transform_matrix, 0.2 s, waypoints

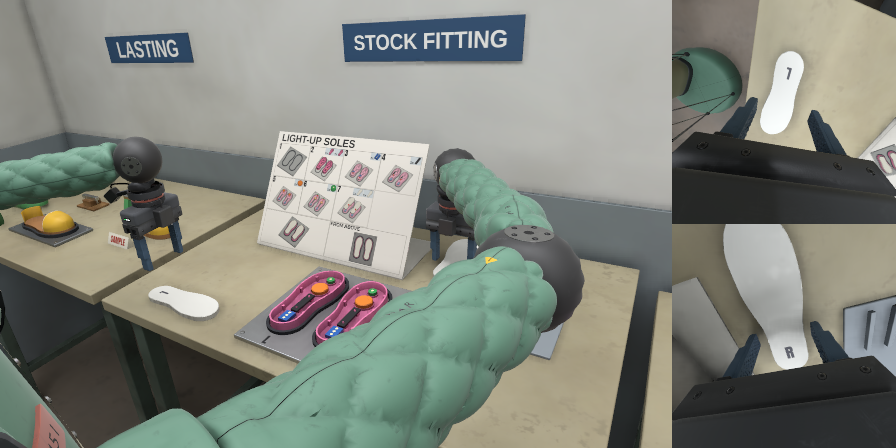R 944 210 24, 0 0 -100, 30 -95 0, 71. L 417 538 114, 0 0 -100, 92 38 0, 71. Base. Camera 191 -419 574, 52 74 -42, 79 -60 -8
right matrix: 0.954 0.299 0.000 0.944 0.299 -0.954 0.003 0.210 0.001 -0.003 -1.000 0.024; gripper: 0.071
left matrix: -0.384 0.923 -0.001 0.417 0.923 0.384 0.000 0.538 0.000 -0.001 -1.000 0.114; gripper: 0.071
base: 0.000 0.000 0.000

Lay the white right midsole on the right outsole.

right matrix: 0.954 0.299 0.001 0.944 0.299 -0.954 0.002 0.210 0.002 -0.002 -1.000 0.019
